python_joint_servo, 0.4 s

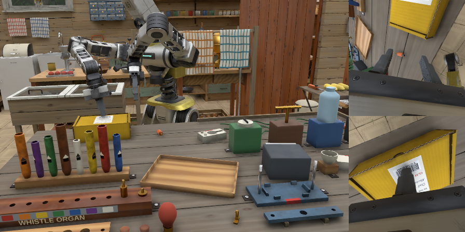R joints 102 11 -110 85 -68 64 28, 446 35 91, -5 20 -98, -63 75 19, 0. L joints 121 10 -109 134 -86 96 73, 307 107 157, 41 43 -80, -55 -58 -60, 60. Torso joints 379. Base. Camera 1223 1075 469, -74 -60 -30, -62 78 -2
right.servo_j([1.788, 0.194, -1.920, 1.480, -1.194, 1.119, 0.481])
right.gripper.move(0.000)
left.servo_j([2.118, 0.179, -1.900, 2.334, -1.496, 1.670, 1.279])
left.gripper.move(0.060)
torso.move(0.379)
base.move(0.000, 0.000, 0.000)

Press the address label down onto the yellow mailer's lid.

right.servo_j([1.777, 0.191, -1.924, 1.477, -1.200, 1.113, 0.479])
